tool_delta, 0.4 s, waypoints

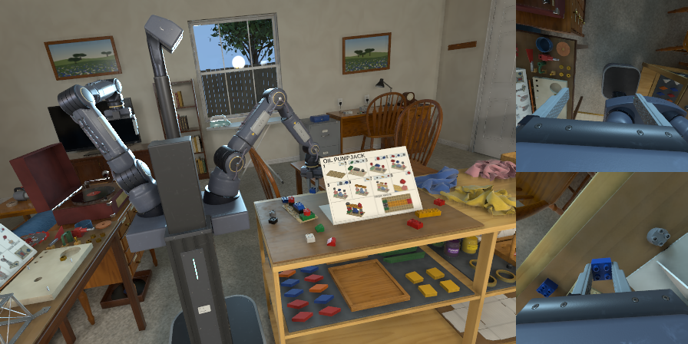R 227 589 1336, 1 100 0, 86 0 -51, 30. L -685 198 1346, 0 100 0, 98 0 21, 110. Base. Camera 661, -4 33 94, 99 11 0

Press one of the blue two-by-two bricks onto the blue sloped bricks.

R412488467500499551470 L500500500500500500500 B500500500
